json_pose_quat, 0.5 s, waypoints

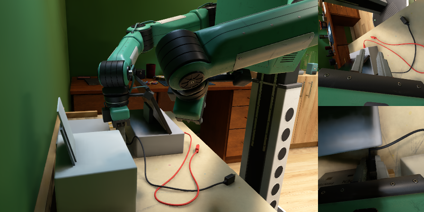R 678 42 41, -9 2 -100, 30 96 0, 20. L 599 276 196, -64 -46 -62, 50 37 -78, 28. Camera 988 694 372, -53 -80 -28, -84 55 4
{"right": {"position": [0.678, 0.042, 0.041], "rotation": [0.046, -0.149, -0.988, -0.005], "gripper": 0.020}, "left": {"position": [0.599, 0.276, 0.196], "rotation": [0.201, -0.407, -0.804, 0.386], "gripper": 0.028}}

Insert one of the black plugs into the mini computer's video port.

{"right": {"position": [0.690, 0.038, 0.041], "rotation": [0.041, -0.145, -0.989, -0.006], "gripper": 0.000}, "left": {"position": [0.600, 0.276, 0.195], "rotation": [0.201, -0.408, -0.804, 0.384]}}
